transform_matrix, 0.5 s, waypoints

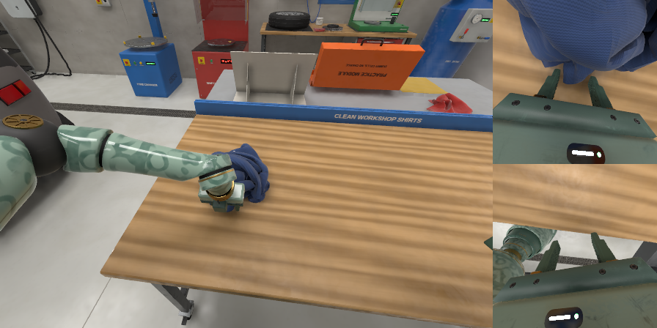R 355 -404 1034, -2 0 -100, 34 -94 -1, 59. L 502 101 842, 27 0 -96, -1 -100 0, 54. Base. Head 6 43. Camera 166 8 1336, 73 7 -68, 10 -100 0
right matrix: 0.939 0.342 -0.022 0.355 0.342 -0.940 0.000 -0.404 -0.021 -0.007 -1.000 1.034; gripper: 0.059
left matrix: 0.963 -0.012 0.270 0.502 -0.011 -1.000 -0.003 0.101 0.270 0.000 -0.963 0.842; gripper: 0.054
base: 0.000 0.000 0.000
head: 0.100 0.751

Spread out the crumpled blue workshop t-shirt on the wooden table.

right matrix: 0.939 0.342 -0.021 0.355 0.342 -0.940 -0.001 -0.404 -0.020 -0.007 -1.000 1.034
left matrix: 0.962 -0.011 0.273 0.502 -0.011 -1.000 -0.004 0.101 0.273 0.001 -0.962 0.839
